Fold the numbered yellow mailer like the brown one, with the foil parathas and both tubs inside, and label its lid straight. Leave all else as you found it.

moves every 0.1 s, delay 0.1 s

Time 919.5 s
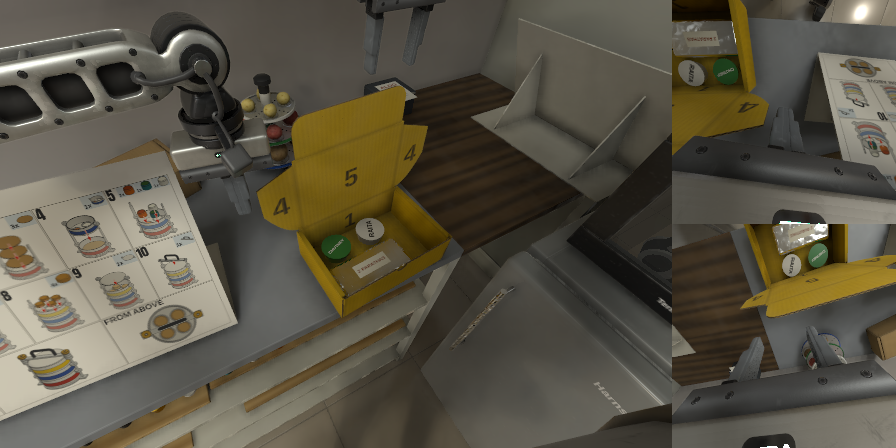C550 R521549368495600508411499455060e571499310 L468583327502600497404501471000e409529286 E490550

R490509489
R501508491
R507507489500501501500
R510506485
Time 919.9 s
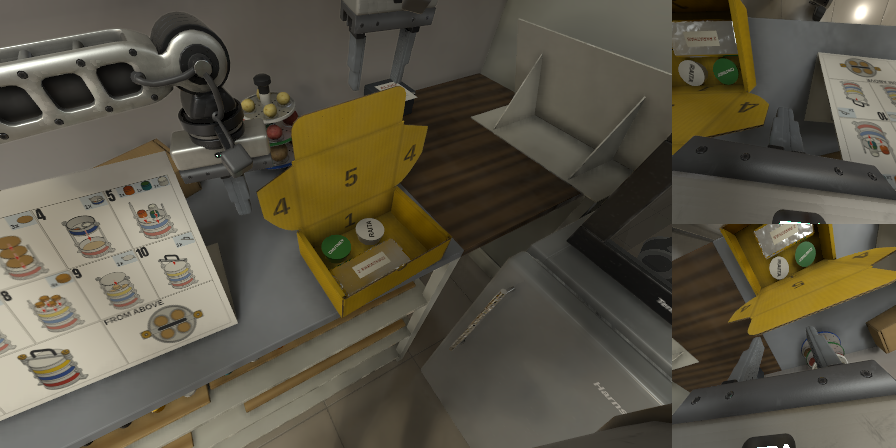C550 R518553363494599510407498463060e574499309 L468584327502600497404501471000e409529286 E490550

R513507480500500500500
R514510478e523498490
R514516477
R514523478
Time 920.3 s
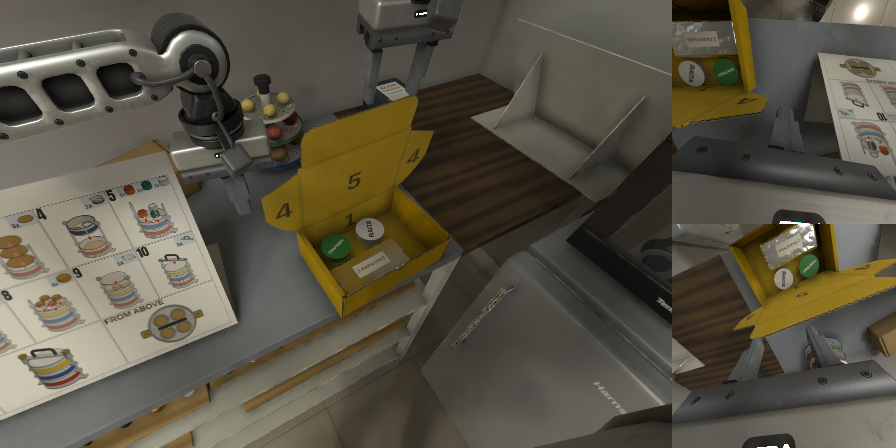C550 R523553355494599512407499463060e583498306 L468583327502600497404501471000e409529286 E490550

R512531481
R509538486
R506535492
R504529495
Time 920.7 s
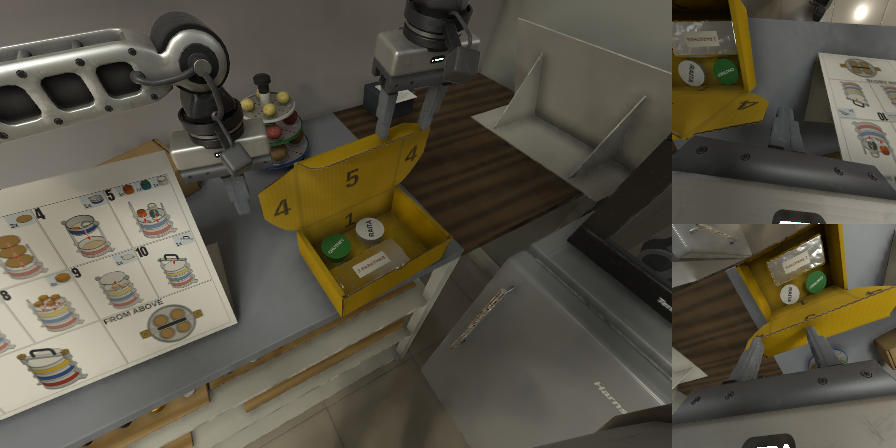C550 R528564347494599511407499463060e591500303 L468583327502600497404501471000e409529285 E490550

R503525497e503508502
R501522499e501505502
R499520503
R499519503
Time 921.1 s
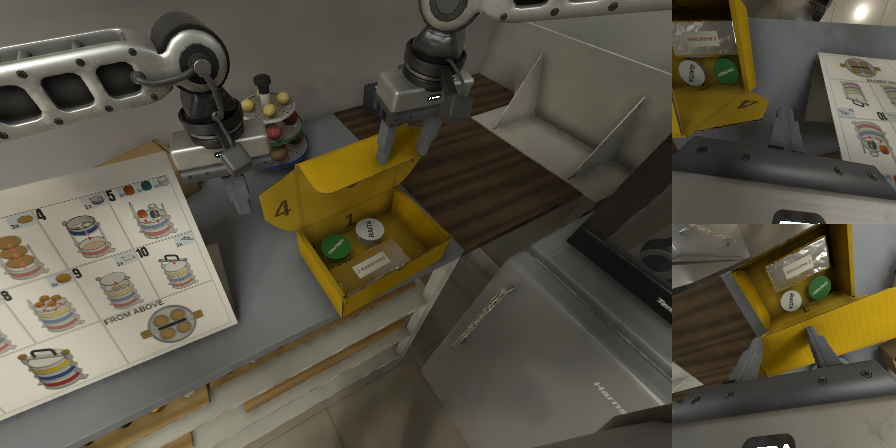C550 R529573346493599511407498463060e593504303 L468583327502600497404501471000e409529286 E490550

R505512493499497499500
R514504482498494498494
R527500481497492497500
R539499489497492497483
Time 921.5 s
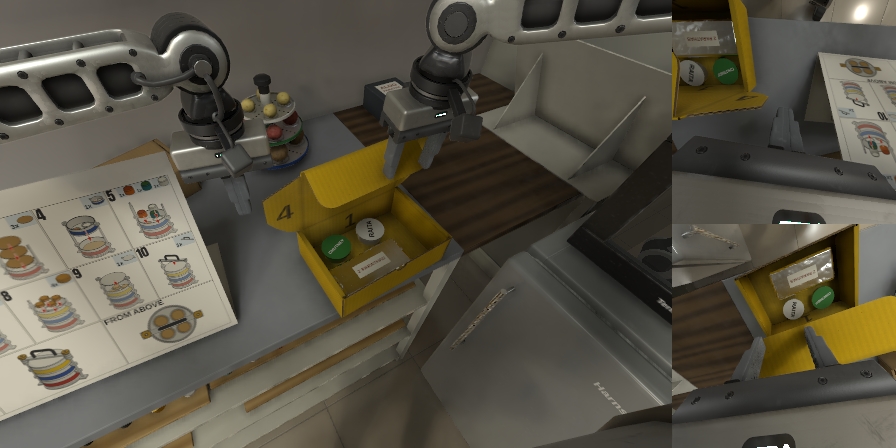C550 R532577342494599508409498458054e596506303 L468584327502600497404501471000e409529286 E490550

R544500505497493498500e524504483
R543500518498493498485
R541500525498493497500
R539500528497493498476
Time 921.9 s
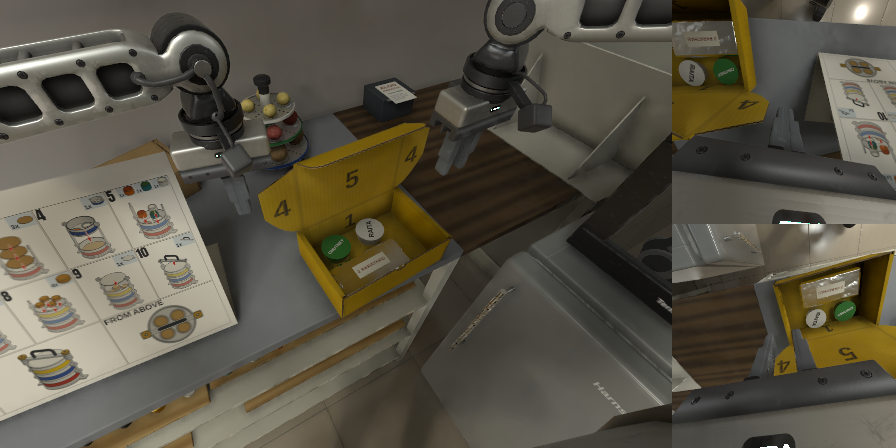C550 R551577345496600504415499448024e606508296 L468584327502600497404501471000e409529286 E490550

R536501532497493498500
R529503536498492498500
R509506539498492498500e473502522
R489508540498493497500
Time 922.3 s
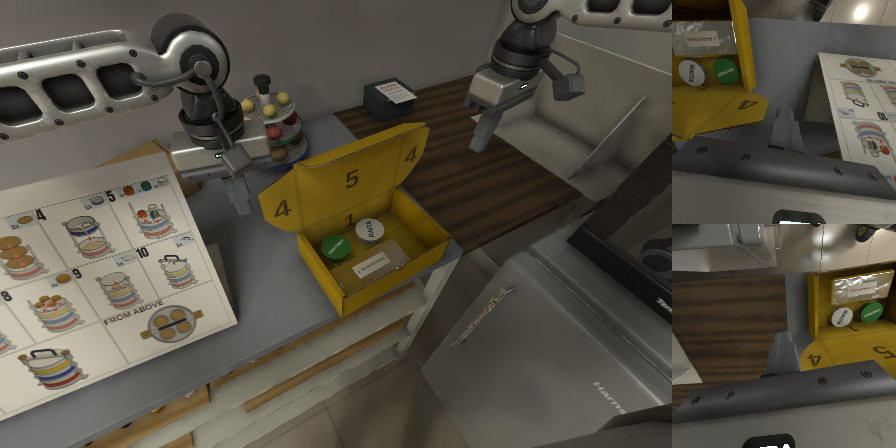C550 R564578359498600499421498439000e604512298 L468584327502600497404501471000e409529286 E490550

R475510539498493497500
R470512535498493498500
R473511528499493498500
R480509519499493498500
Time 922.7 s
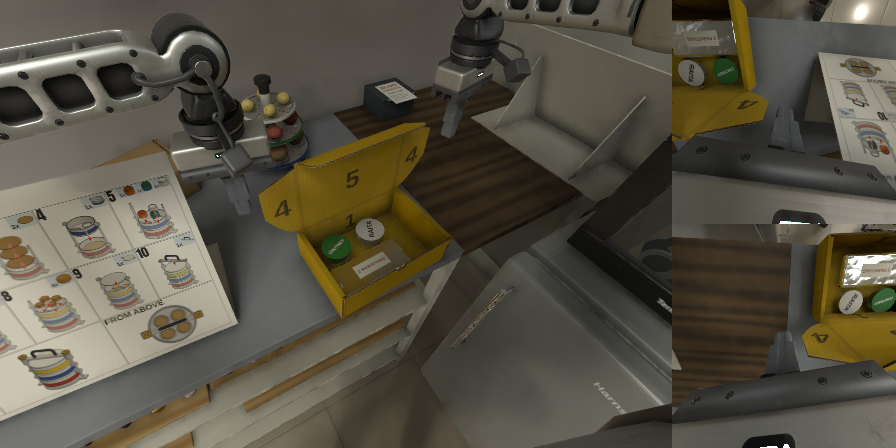C550 R555582375501600495428498431000e584516311 L468584327502600497404501471000e409529286 E490550

R489505510
R496502503500498500500
hold
hold
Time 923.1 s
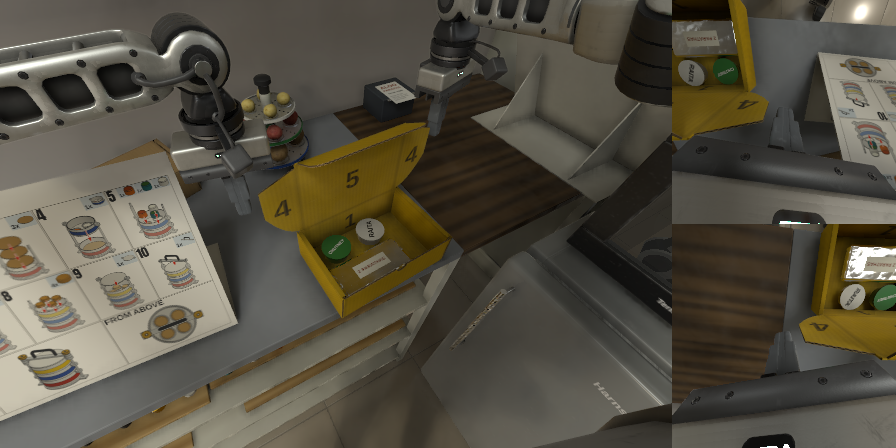C550 R551584379503600495432498427000e574520314 L468584327502600497404501471000e409529286 E490550

R496499497502501500500 L504500504
R493499493502501501500 L509500507500501500500
R494500490 L511500504499501500500
R496501490499500500500 L510500500498500499500
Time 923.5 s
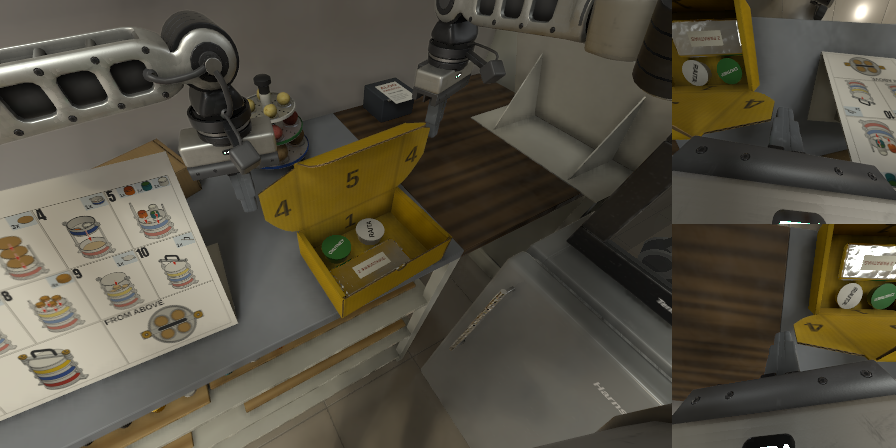C550 R549584377502600496431499427000e576518314 L471584329502600497404501471000e411529287 E490550

R500500490496500498500 L508500495497500497500
R502499487494500497500 L510500492495500496500
R501499484493501496500e497495500 L514500490494498496500
R500500481492504495500e496494499 L518499490493496495500
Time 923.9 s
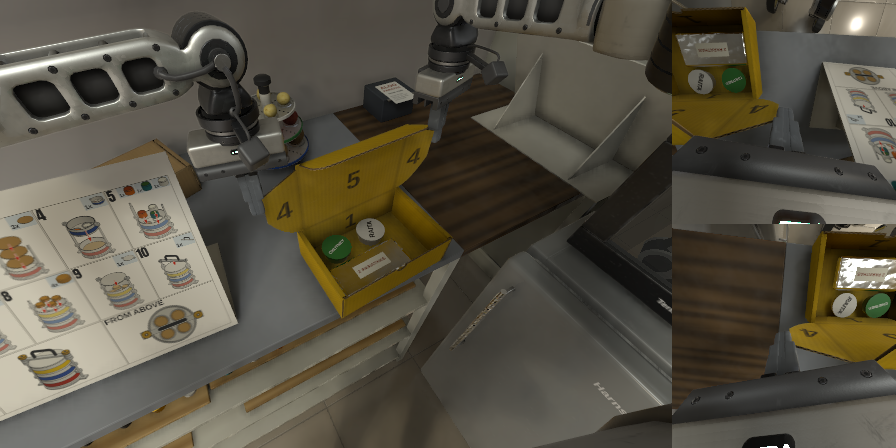C550 R550584372506599491431498428000e578518313 L474584326505599490404502471000e413530288 E490550

R496499478491506495500 L520499491491494494500
R494499477490508494500 L522500493490492494500
R491500478491509493500 L523500495490490496500
R489501479493511493500 L523501498490489497500
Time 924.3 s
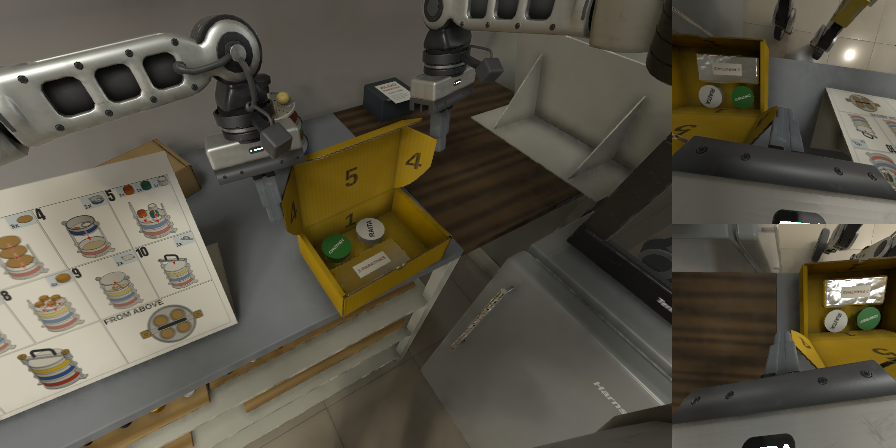C550 R550583364514597478423497436000e576515313 L482583322513597477408503461000e417532290 E490550

R486501480494510494500 L523501502491489498500
R485503484494509494500 L520503505493491499500
R488510494496505496500 L511509508495495499500
R492516501498502498500 L502516508
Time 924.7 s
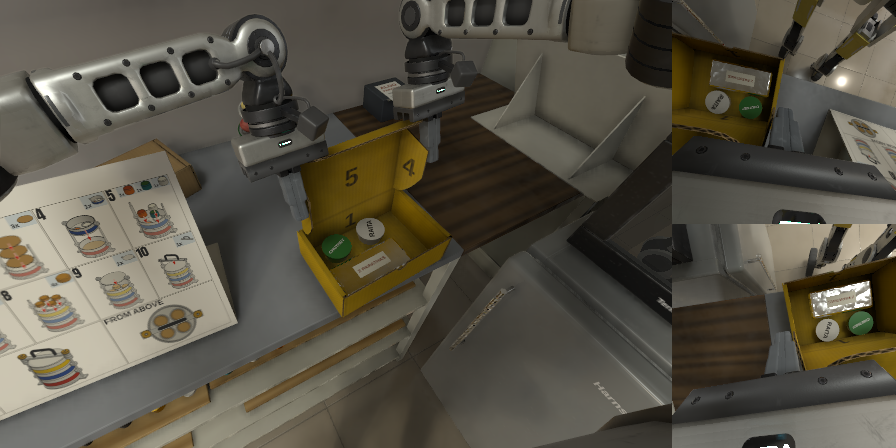C550 R545584356519593468415500447000e572516314 L491584323519593468414500449000e425534293 E490550

R498513498501500501500 L502514501501499501500
R504508492504500503500 L506508492504500502500
R509509486507500504500e533489490 L509509485507500505500
R511512484510500505500e540489486 L510512483509500506500
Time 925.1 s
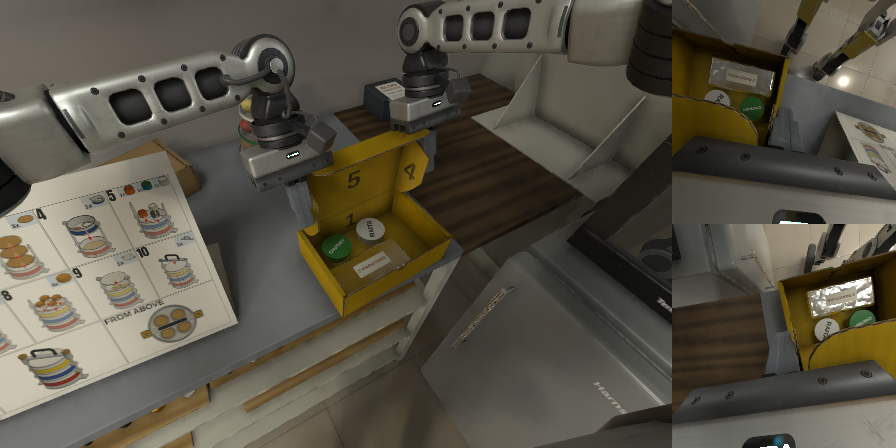C550 R545588355517594472415500448000e574517314 L492588323518594472415501448000e427536293 E490550

R511516482511500506500e542493483 L510516483510500507500
R511518483511500507500 L509518483511500508500
R510521484511500507500 L508521484511500508500
R509523486511500506500 L508522486510500508500
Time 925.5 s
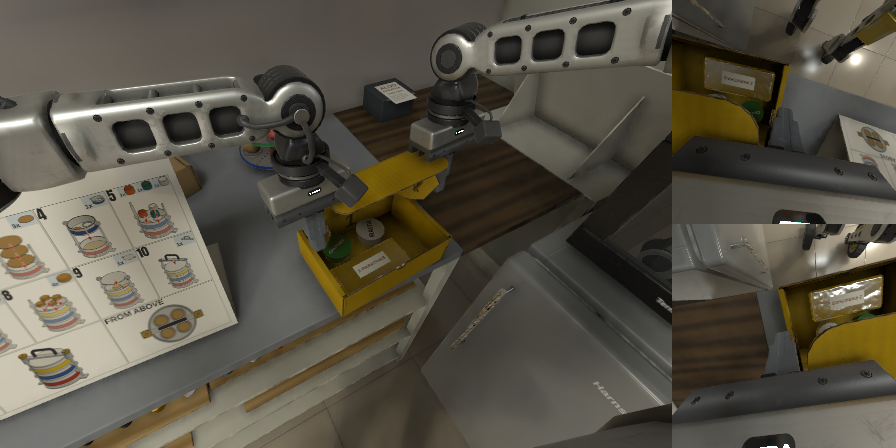C550 R549593348506599489415499447000e591514308 L497593316508599489415501448000e426535293 E490550

R508525488510501506500e530515482 L506524488510499508500
R507525489510501506500e526517483 L505525490510499507500
R506525491511500506500 L504525491510500507500
R504522493510500505500 L503522493509500506500
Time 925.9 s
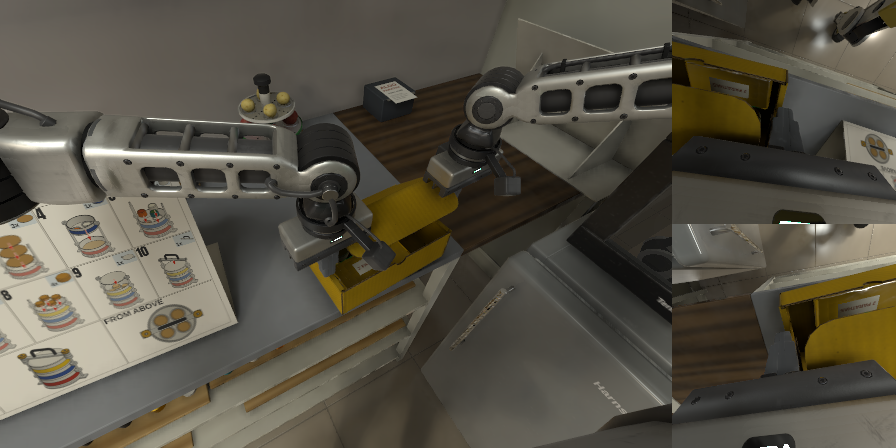C550 R552602343496600506415500448000e605519299 L500602310497600507415501448000e431535294 E490550

R502514496505500503500 L501514497505499504500
hold
hold
hold
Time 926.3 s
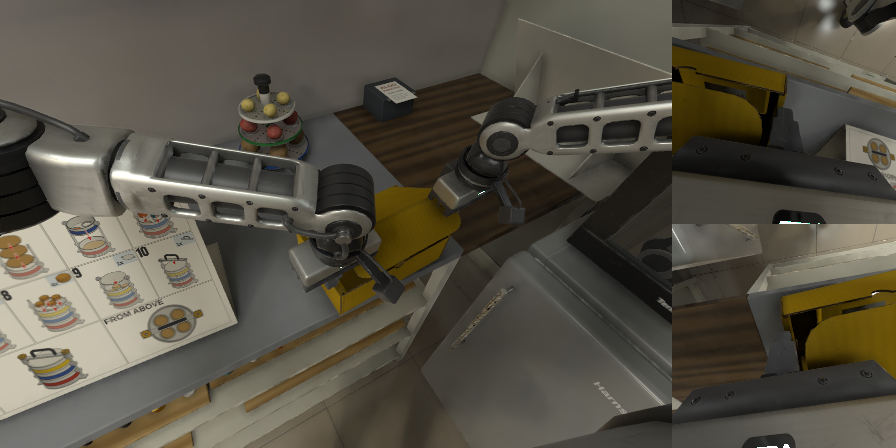C550 R553607341491599514415500447000e610521295 L501607309492599514415500448000e435537295 E490550

hold
R503495503 L500504501
R507489505500497500500 L500507501
R508482505499491499500 L499509501
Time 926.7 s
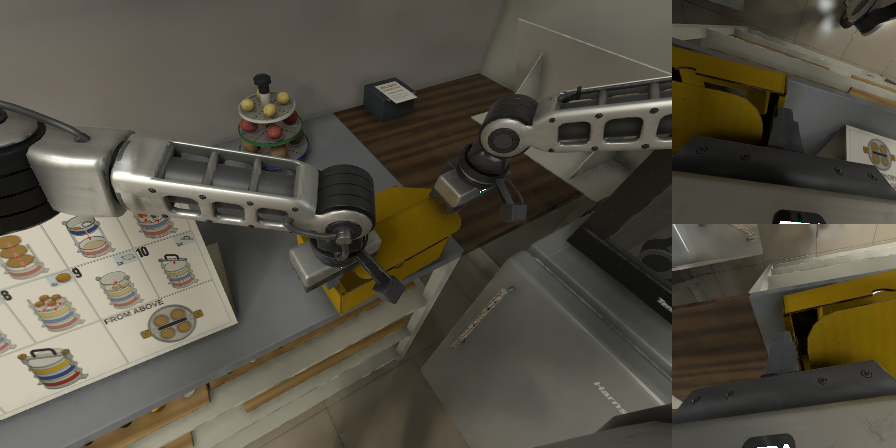C550 R554605342491599513415500447000e610521295 L501607309492599514415501448000e435537295 E490550

R507478505498485498500 L498509501
R504476504497482498500 L498511501
R503476502497481498500 L498513501
R501475501498481498500
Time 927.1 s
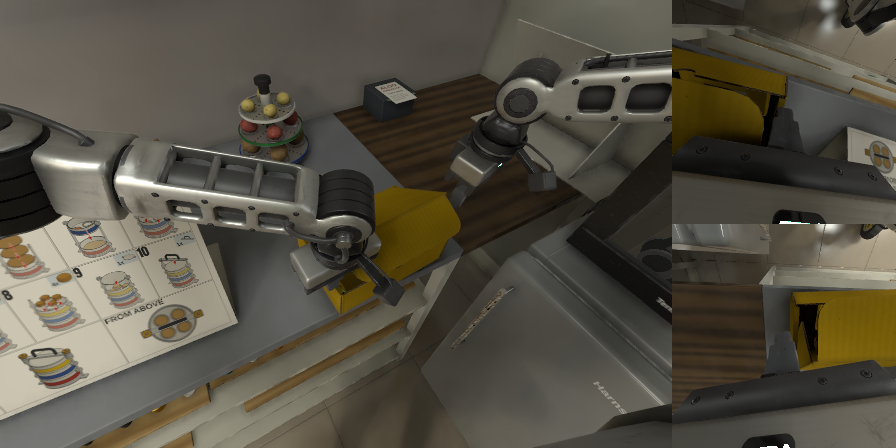C550 R556596343491599508429500429000e612519293 L501608309493599515415501448000e435538295 E490550

R499475501498481497514
R497475501498481497500e496489502
R494477499497481498518e494487503
R490480496497482498500
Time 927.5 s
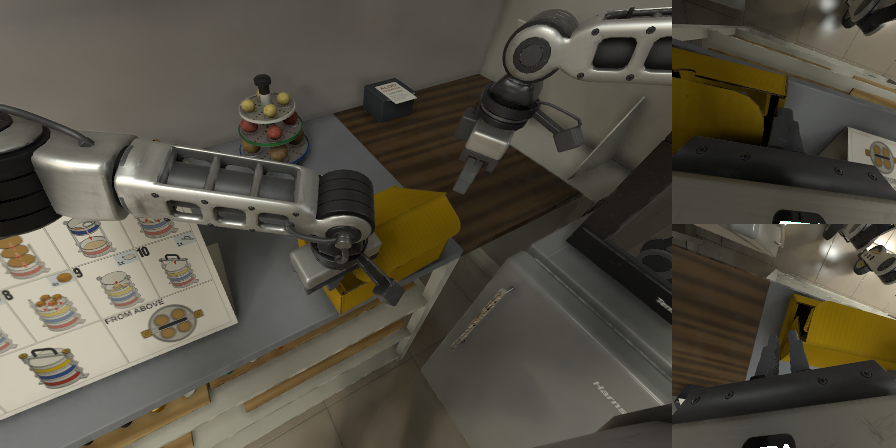C550 R556584343493600504453500412026e611515293 L501608309493599515415502448000e435538295 E490550

R486484493497482498527
R481489491498481498500
R479494489498481498526
R478499489498482498500
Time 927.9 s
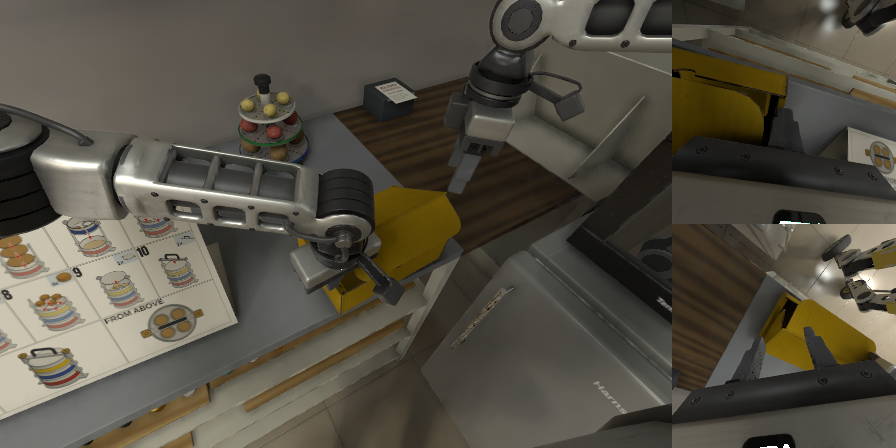C550 R549577339496600499479498402068e608511296 L501608309493599515415502448000e435538295 E490550

R478503489497482498521
R479507490497481498500
R481512492498481498500
R487519495498482498500e486502511
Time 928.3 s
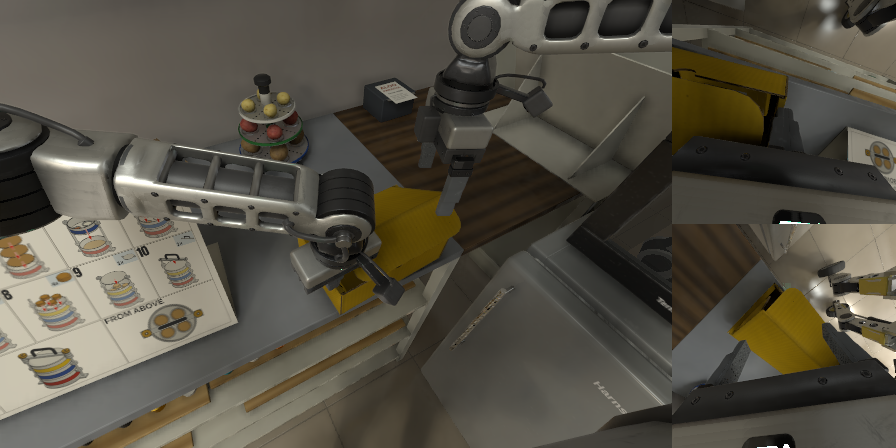C550 R540579334500600494507494400101e601510301 L501608309493599515415502448000e435538295 E490550

R494523498498483498500
R499521501498486499500
R500517501499490500490
R501516500502495501500
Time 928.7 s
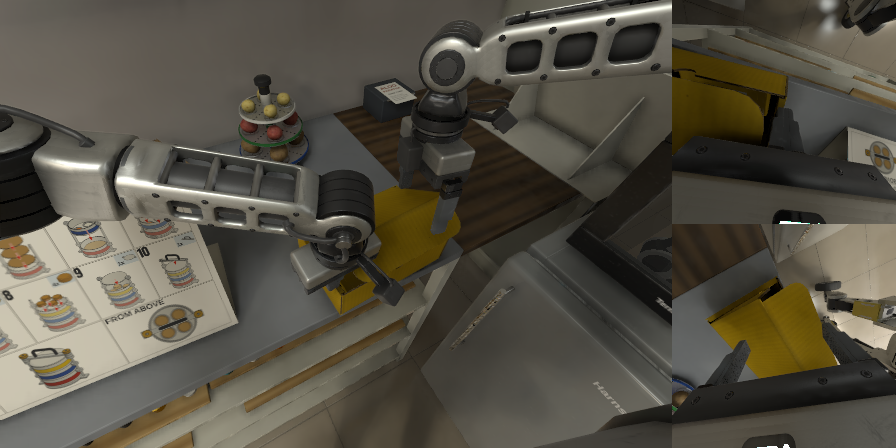C550 R537588332504600492530491405100e596513305 L501608309493599515415502448000e435538295 E490550

R501516499504499503495
R501512501507500504500
R500507503509500505496
R499505503509500506500
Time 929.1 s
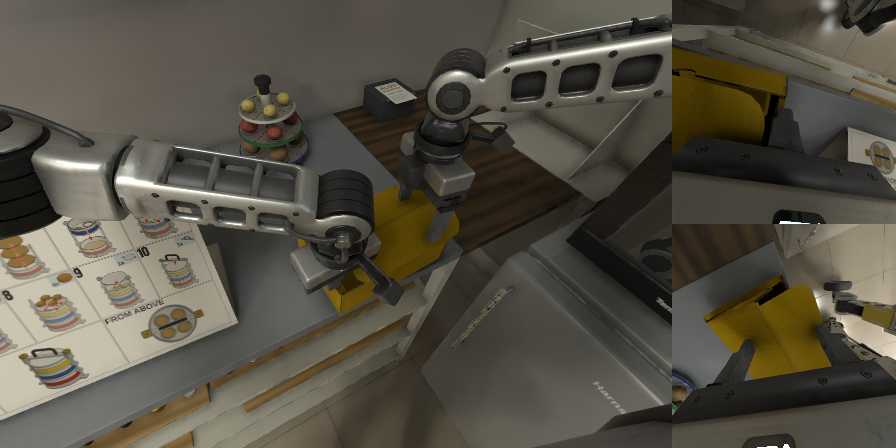C550 R537593332500600501533501406083e599516304 L501608309493599514415501448000e435538295 E490550

R499505503509500506494
R499506503509500505500
R499505504508500505494
R498504505508500506495e510502492
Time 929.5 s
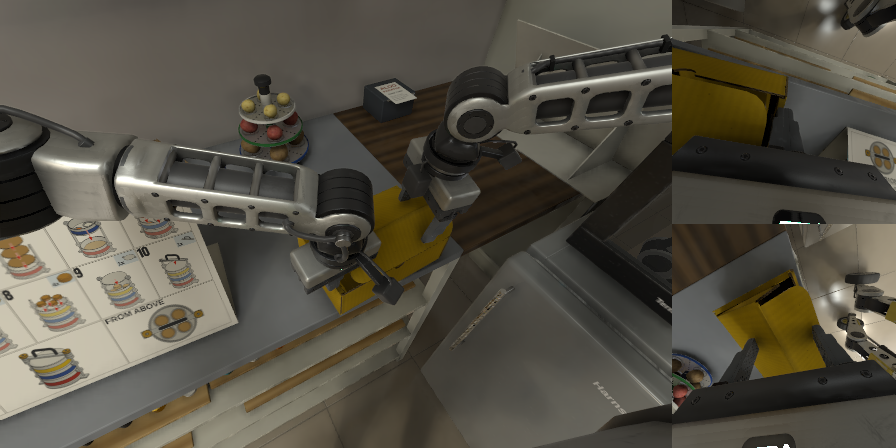C550 R537595333492599514532516407071e604517300 L501608309493599514415501448000e435538295 E490550

R498504505509500506490e509501492
R498506506512501507491e510506491
R498506507514501508494
R498505506513500508500
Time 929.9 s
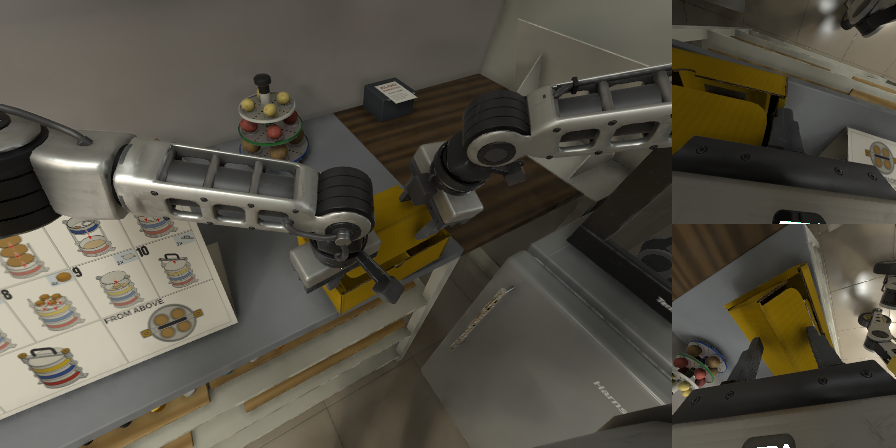C550 R536596334482594530529534411060e609518296 L501608309493599514415501448000e435538295 E490550

R499504506511500506500
R499504505507500504500
hold
hold
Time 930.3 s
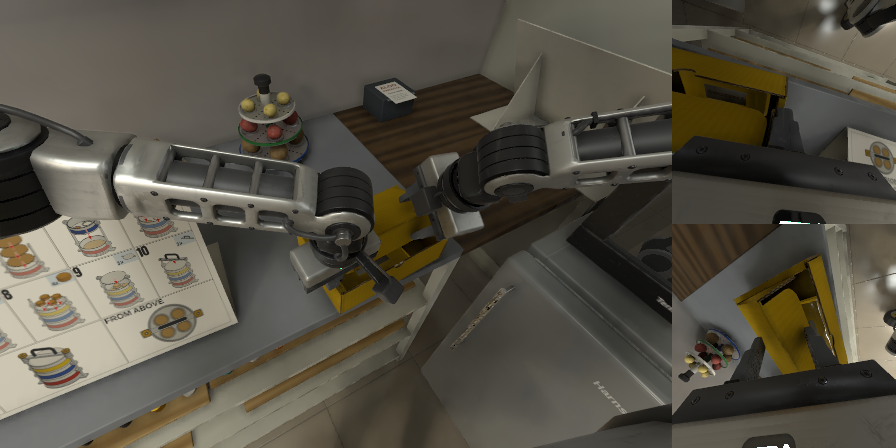C550 R535597335474587541526548416056e613522292 L501608309493599514415501448000e435538295 E490550

R501507502504501502500
R502512500507501504504
R503514499507500504500
R503513499505500503500 L498511501
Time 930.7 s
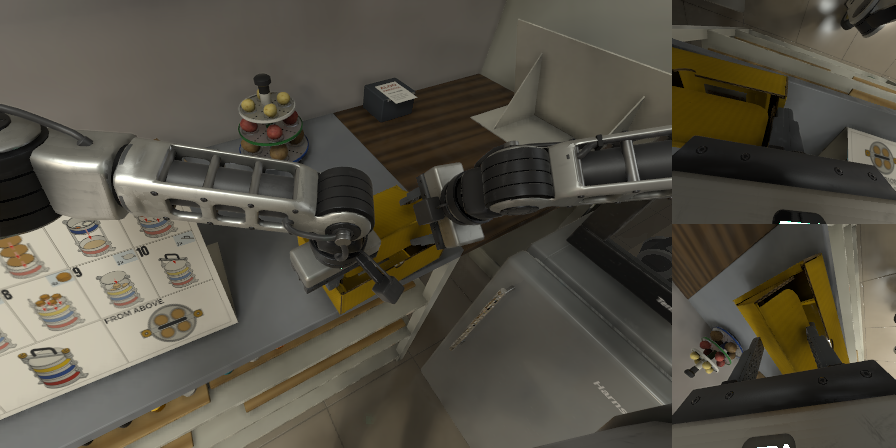C550 R536599334471584547524554419060e615525291 L501608309493599514415501448000e435538295 E490550

R503511498498501498500 L498504501
R504509498490501494508 L498496501
R504507497485501491500 L498495501
R504504496483500490506
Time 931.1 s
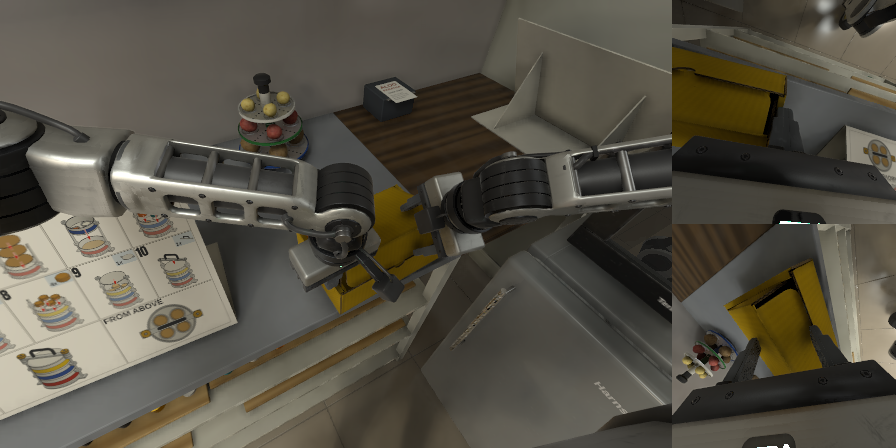C550 R537602332474587542526548416069e615526290 L501607309492599513415500448000e435537295 E490550

R505504495482500490500
R505503494483500490511
R505507493485501491500e481491516
R504509493487501492500
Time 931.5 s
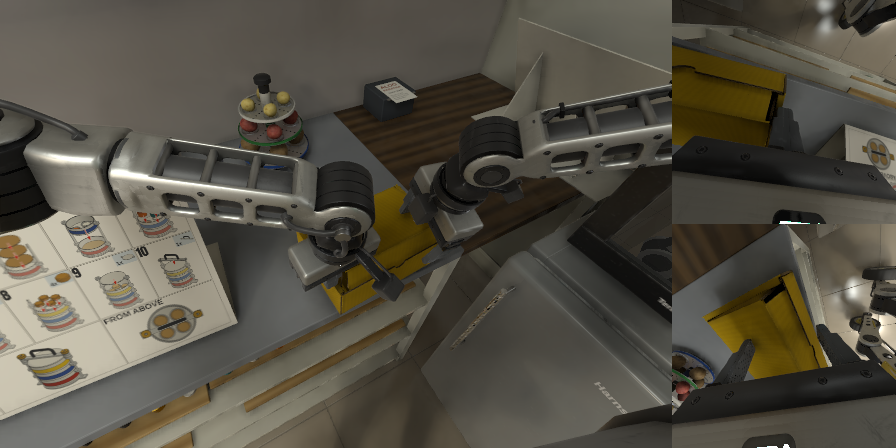C550 R538603330488597520531523408087e608521296 L501607309492599513415500447000e435537295 E490550

R504512494490500494500
R503513495492500496500
R502513496494500497500 L501500500
R502513497495500497500
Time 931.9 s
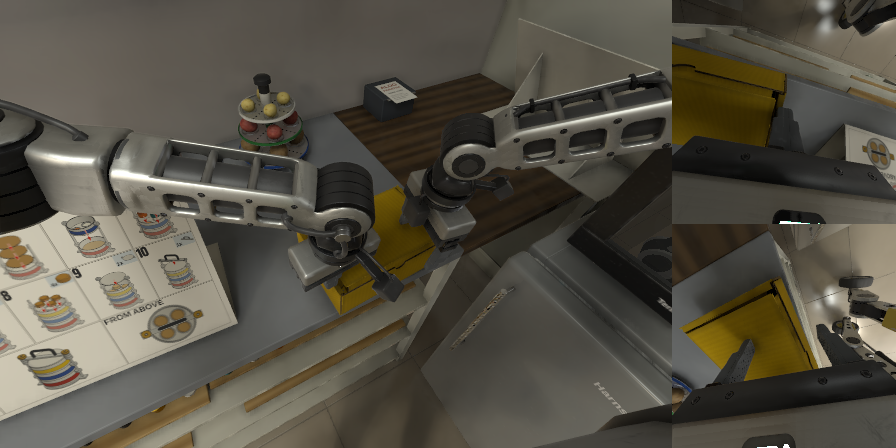C550 R539607328495600508533509406087e603520301 L501607309492599513415500447000e435537295 E490550

R502509498496501498500
R502502499 L501499498
R504489500500500500500 L507495491501500500500
R507475502503499501492 L515491483503500500500
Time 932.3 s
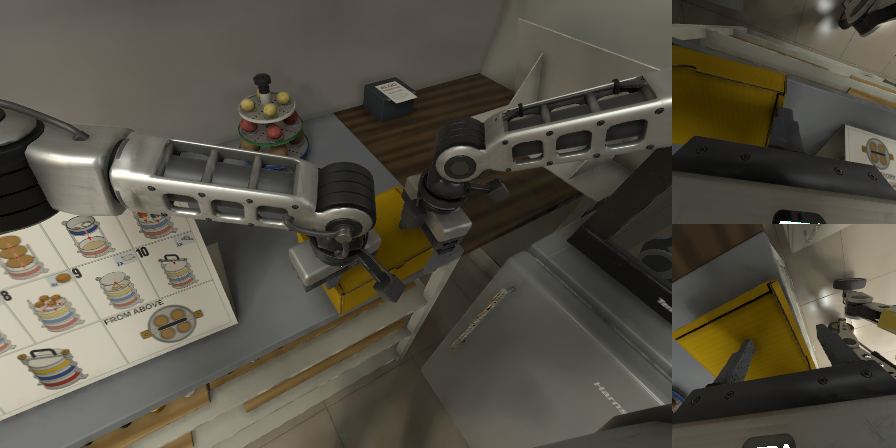C550 R540609328497600505532506406086e601521302 L501606308492599513415500447000e435537295 E490550

R514464509509498504500 L525495477506500500500
R522462515513497507482 L533505477508500500538
R530466520515497508500 L537515492509500500500
R535472523515496508483 L538520510510499499540
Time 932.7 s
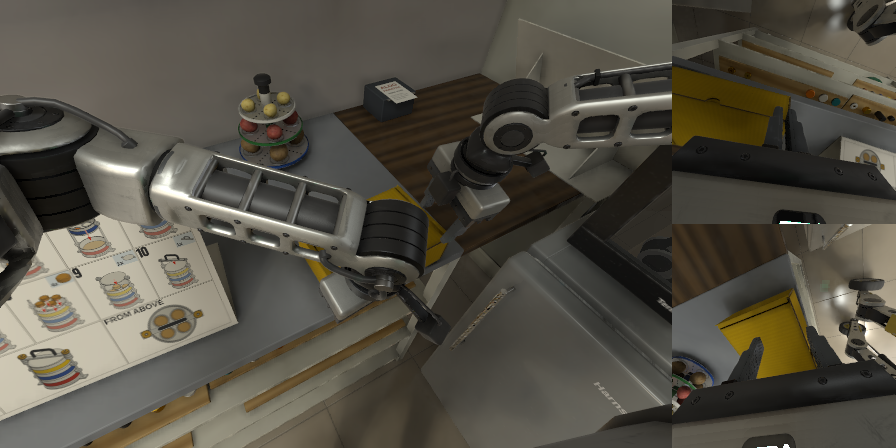C550 R547594333489597519535522409060e612518293 L513606299492597523415505448021e445537296 E490550

R537475525516496507500 L536523522510499499540
R536477525516497507482 L532522527510500499540
R530482520516497508500 L525518524510500499521
R522487514514497507500 L518513517509500499500e520512493
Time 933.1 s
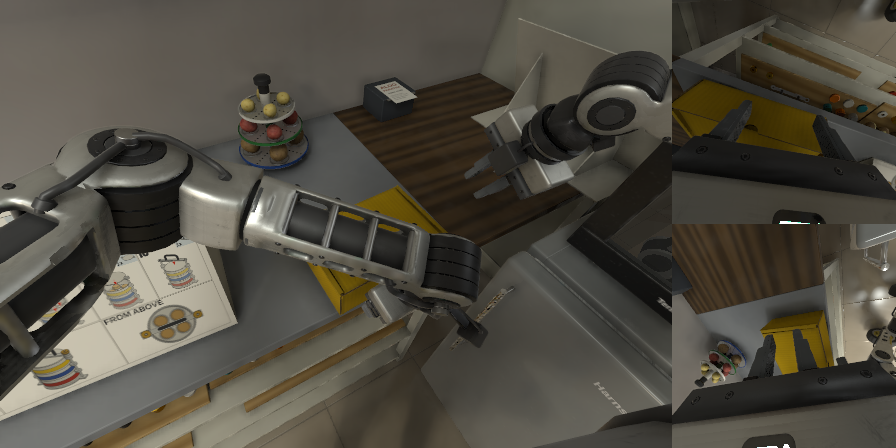C550 R562583343476588541535547419025e625523273 L527615309492593537415514448096e462542294 E490550

R511493507509498504500 L509507509e509509496
R503497503 L502503503502500500500
R499500501
hold
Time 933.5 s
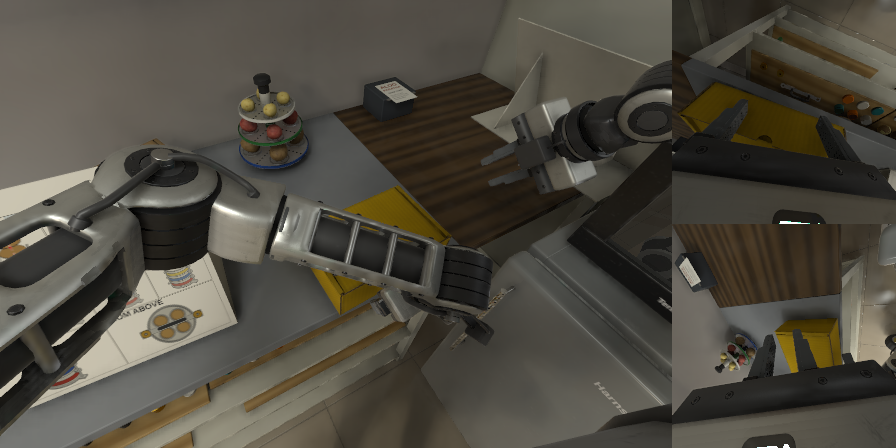C550 R567581346470582549534557426025e629527264 L531618312493590543416517449096e467545292 E490550

R499499499 L499500501
R496490496498503499500 L495500507
R492480493496506499500 L491500514
R487471490495506499500 L488500520
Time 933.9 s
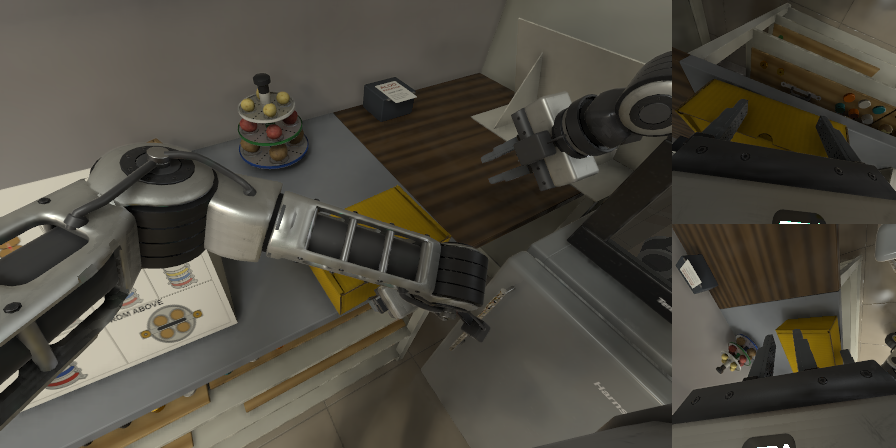C550 R565578345473583549533555423025e629526264 L530618314492590543416517449096e466545292 E490550

R485466488495506498500 L487500524
R485464488495507498500e494483513 L482500532
R485463488495507498500 L479500536
R485463488495507498500 L478500539
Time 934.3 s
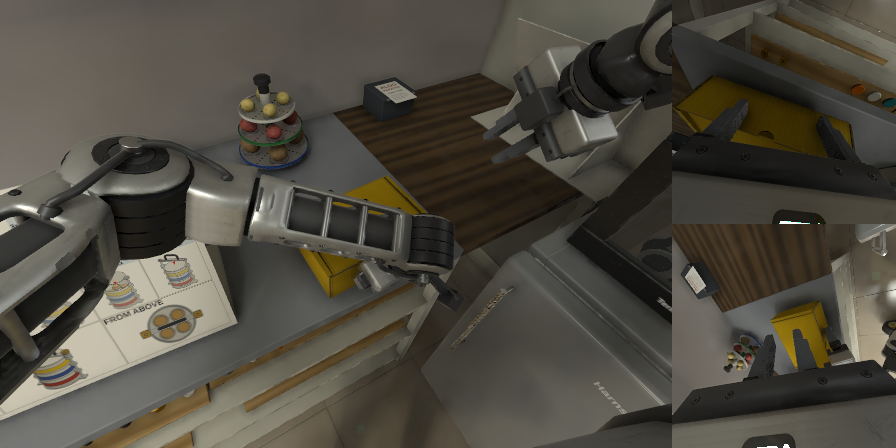C550 R559563340479587545526549417025e627522269 L524618325493590543416517449096e461543294 E490550

R485464488495506498500 L478501540
R485464488495506498500 L478500540
R484463488495507498500 L478500539
R484463488495507499500e484471513 L479500538
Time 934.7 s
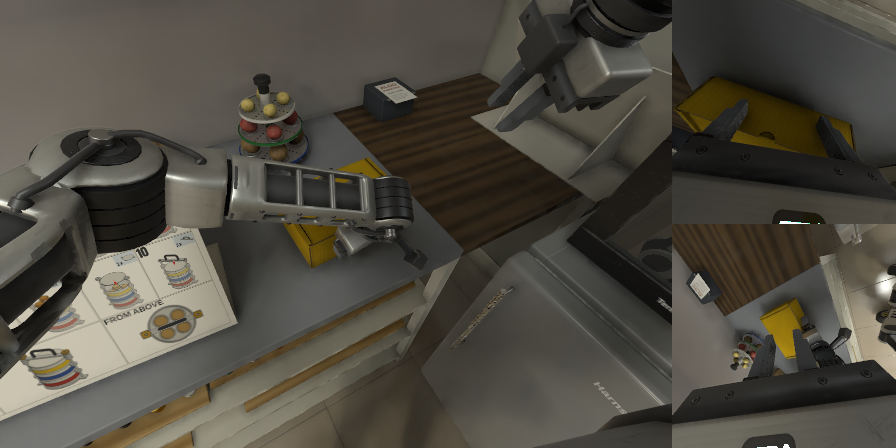C550 R553547334486591540518542411025e622512276 L515618341493590543416517449096e456542295 E490550

R485465488496506499500e483471510 L480501537
R488471490496506498500e485476509 L483501531
R491479493495506498500e486481508 L487500522
R496490497497504499500 L494500511
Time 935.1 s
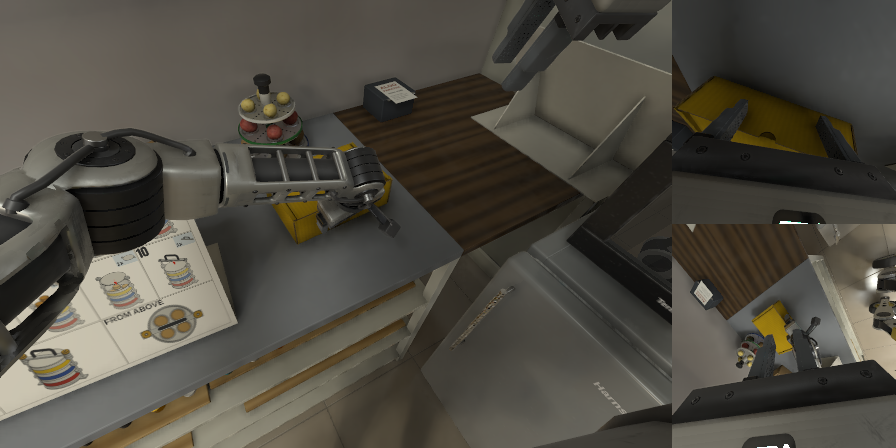C550 R547533329493593535510536407025e616501281 L507618355493590543416517449096e454543295 E490550

hold
L500500501
hold
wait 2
L506494487
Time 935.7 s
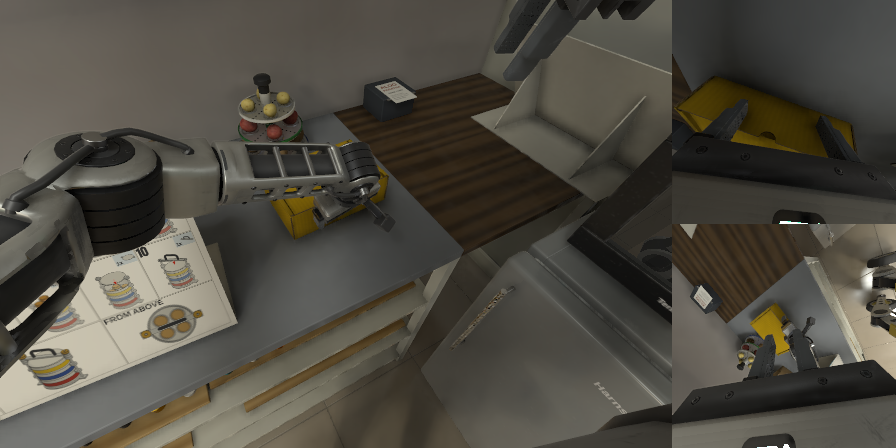C550 R547531329494594534508534406025e614498282 L506618357493590543416517449096e454543295 E490550

L510486473500501500500
L503481462497503500500
L490481455494505500495
L478483453492506500500
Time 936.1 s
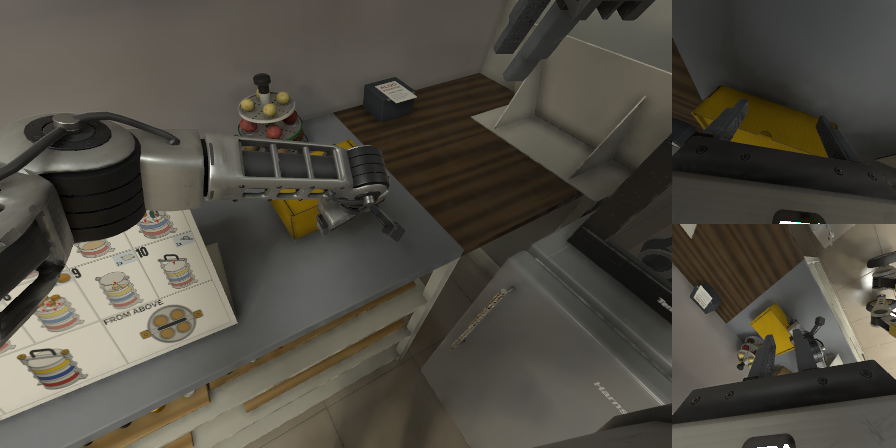C550 R547531329494594534508534406025e614498282 L508613347493591542415517451096e449539296 E490550

L471485455491507500491
L467486457490508501500
L465486457490508501491
L465487457490507501500
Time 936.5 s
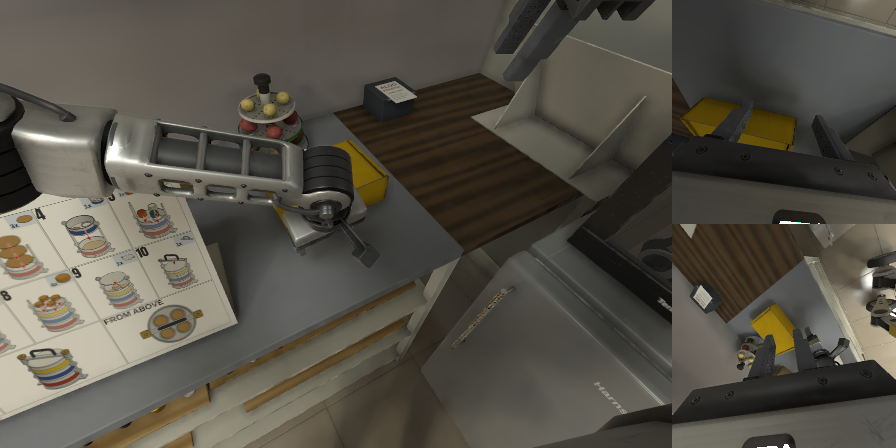C550 R547531329494594534508534406025e614498282 L497606328497595532410511458083e431531295 E490550

L465487457490507500492
L465486457490508500500
L465487457490508501492
L465487457490508501500
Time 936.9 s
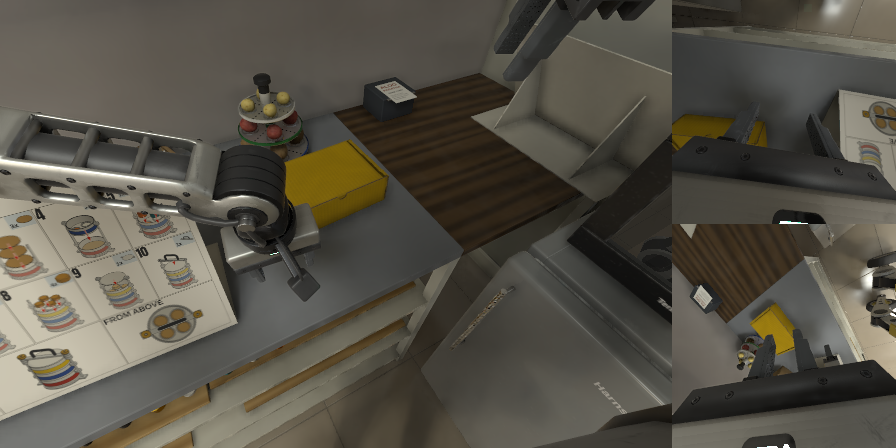C550 R547531329494594534508534406025e614498282 L481600309500598519406506468066e413526288 E490550

L466487458490508500492
L472489465490507500500
L480492475491507501500
L490496487494505501500
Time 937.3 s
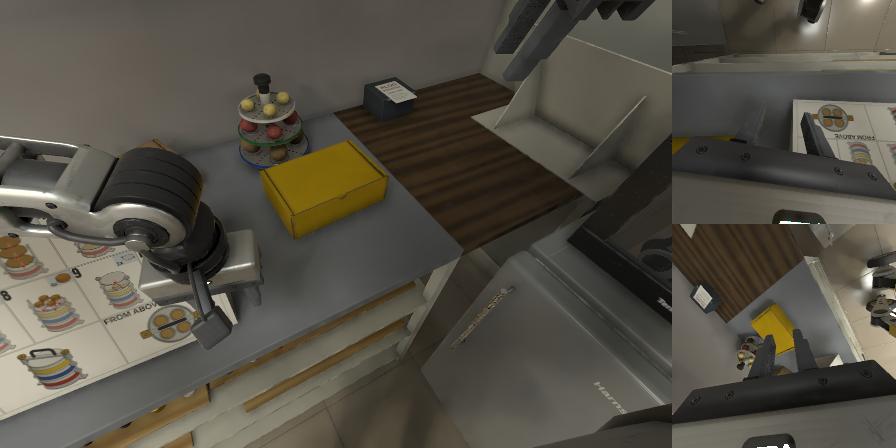C550 R547531329494594534508534406025e614498282 L468594292501600505402502478050e398523277 E490550

hold
hold
hold
B498500497
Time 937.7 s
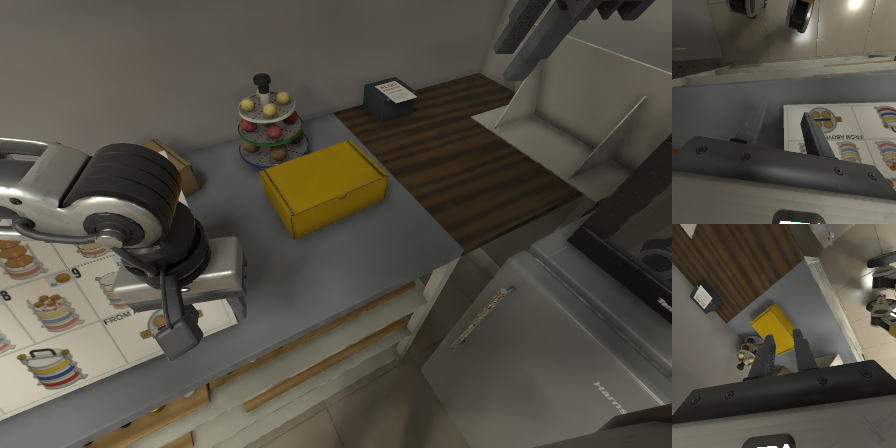C550 R547531329494594534508534406025e614498282 L465593289500600500402500482050e396522275 E490550

B493500487
B486500473
B478501459
B472501447
